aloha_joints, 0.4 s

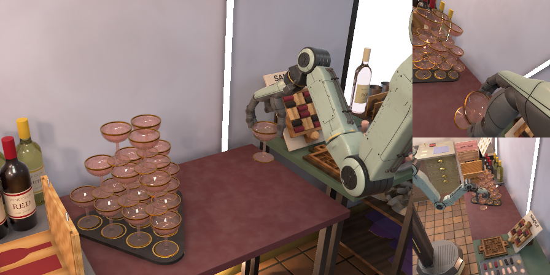R joints 11 14 117 17 -97 -21, 601 -22 1043, 0 0 -100, 95 30 0, 78, tips 19 7 149, 31 105 150, 8 104 150, -13 51 68. Torso joints 748. Base. Camera -396 780 1638, 77 -46 -45, -50 -86 2
[0.187, 0.245, 2.044, 0.293, -1.701, -0.369, 0.68, 0.019, 0.007, 0.149, 0.031, 0.105, 0.150, 0.008, 0.104, 0.150, -0.013, 0.051, 0.068, 0.748, 0.000, 0.000, 0.000]

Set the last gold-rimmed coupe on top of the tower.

[0.003, 0.380, 2.020, 0.209, -1.774, -0.232, 0.55, 0.020, 0.020, 0.149, 0.030, 0.097, 0.150, 0.008, 0.099, 0.150, -0.013, 0.050, 0.067, 0.748, 0.000, 0.000, 0.000]
